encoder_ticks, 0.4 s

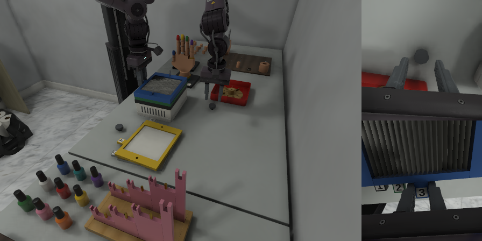R joints 90 31 -117 112 -65 -10 134, 377 -108 101, -1 0 -100, 57 -82 0, 19. L joints 86 7 -126 55 -56 16 94, 583 103 57, 0 0 -100, -77 -64 0, 42. Torso joints 820. Base. Camera 1098 -413 495, -65 45 -61, 57 82 0
3067,2395,719,3317,1310,1935,3575,19,3023,2129,613,2671,1409,2232,3118,42,820,0,0,2048

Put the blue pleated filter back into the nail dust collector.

3070,2394,714,3316,1316,1934,3575,32,3024,2130,613,2672,1408,2231,3118,42,819,0,0,2048
